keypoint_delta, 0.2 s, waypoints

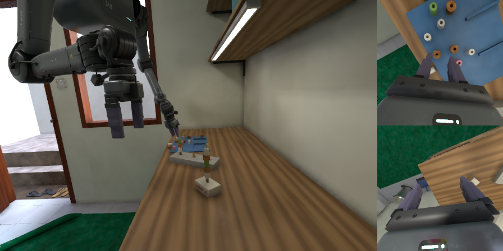R -164 96 447, 0 100 0, 20 0 98, 94. L -110 321 1190, 22 94 26, 78 0 -63, 40. Base. Camera 394, -1 21 98, 100 6 0

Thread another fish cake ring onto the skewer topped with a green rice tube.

R500500500 L495506508504496506504496506 B500500500
